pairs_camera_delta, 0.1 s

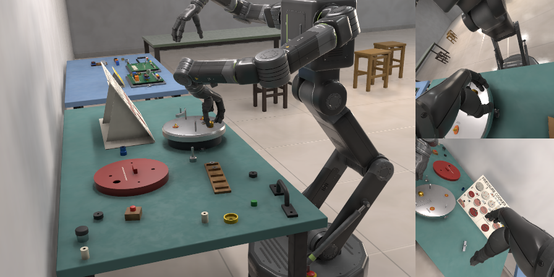R -76 -429 1940, 5 94 34, -81 23 -54, 96, tips 15 -12 123, 21 106 124, 4 106 125, -13 107 122, -28 104 102. L 20 -62 1628, 5 94 34, -67 28 -69, 36, tips 15 -21 124, 24 -72 125, 6 -72 125, -10 -40 66, -21 -39 59. Base. Camera 609, -5 -94 -34

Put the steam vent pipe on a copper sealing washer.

R: position x=+0 y=+0 z=+0 thumb thumb_x=+0 thumb_y=+0 thumb_z=+0 index index_x=+0 index_y=+0 index_z=+0 middle middle_x=+0 middle_y=+0 middle_z=+0 ring ring_x=+0 ring_y=+0 ring_z=+0 little little_x=+0 little_y=+0 little_z=+0 | L: position x=-10 y=+17 z=-27 rotation rx=-0.7 ry=-13.6 rz=-5.0 thumb thumb_x=+1 thumb_y=+0 thumb_z=+0 index index_x=+1 index_y=-1 index_z=+0 middle middle_x=+0 middle_y=+0 middle_z=+0 ring ring_x=+0 ring_y=+0 ring_z=+0 little little_x=+0 little_y=+1 little_z=+1 | base forward=+0 left=+0 turn_left=+0.0
